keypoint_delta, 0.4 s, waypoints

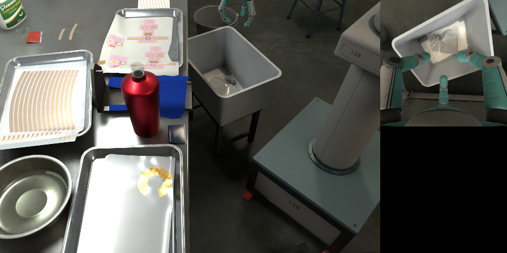R 197 747 1206, 8 100 1, -43 4 -90, 68, tips 0 -43 179, 38 22 179, -38 22 179. Camera 1428, 0 76 65, 100 0 0

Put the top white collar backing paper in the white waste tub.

done
